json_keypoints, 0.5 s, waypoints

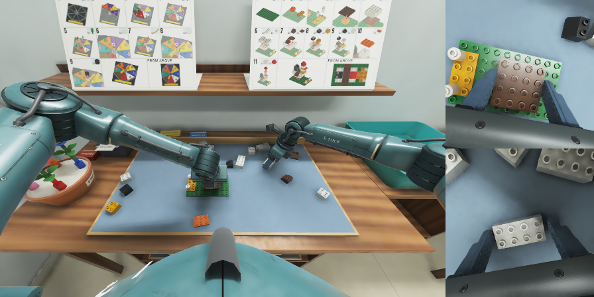R 565 -210 29, 17 19 -97, 76 -65 1, 75. L 452 41 49, 43 0 -90, 0 -100 0, 63. Base. Head 0 42. Camera 113 0 510, 74 0 -67, 0 -100 0
{"right": {"points": [544.9, -232.8, 145.2, 529.3, -179.3, 28.8, 601.5, -240.3, 29.5]}, "left": {"points": [400.4, 41.4, 157.1, 451.7, -0.2, 48.8, 451.6, 82.5, 48.5]}, "base": [0.0, 0.0, 0.000], "head": [0.000, 0.732]}

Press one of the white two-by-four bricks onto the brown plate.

{"right": {"points": [544.6, -232.9, 145.4, 548.3, -196.0, 29.3, 581.6, -223.7, 29.6]}, "left": {"points": [401.0, 40.8, 158.6, 452.2, -5.5, 49.9, 451.2, 87.9, 49.8]}, "base": [-0.3, 0.0, 0.000], "head": [0.002, 0.732]}
